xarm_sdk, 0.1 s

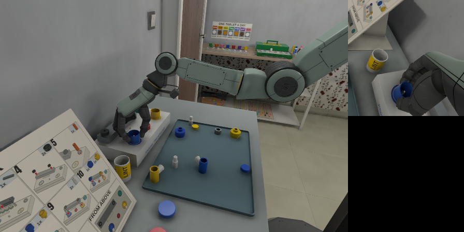R 783 2 882, 1 0 -100, 87 49 1, 29, tips 19 29 149, 31 78 149, 7 78 149, -14 51 68. Base. Camera 581 572 1291, 10 -87 -49, -99 -13 4
arm.set_servo_cartesian([783.1, 2.0, 882.3, 179.2, 0.3, 119.3])
arm.set_gripper_position(217)
arm.move_thumb(18.5, 29.2, 148.5)
arm.move_index(31.2, 77.6, 149.4)
arm.move_middle(6.7, 77.9, 148.7)
arm.move_ring(-13.6, 51.4, 68.0)
base.move(0.0, 0.0, 0.0)

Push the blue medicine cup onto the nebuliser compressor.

arm.set_servo_cartesian([782.0, 2.7, 861.6, 179.8, 0.0, 119.3])
arm.set_gripper_position(106)
arm.move_thumb(24.6, 74.6, 130.5)
arm.move_index(27.4, 55.9, 142.4)
arm.move_middle(6.6, 59.2, 141.0)
arm.move_ring(-13.6, 51.4, 68.6)
base.move(0.1, 0.0, 0.0)
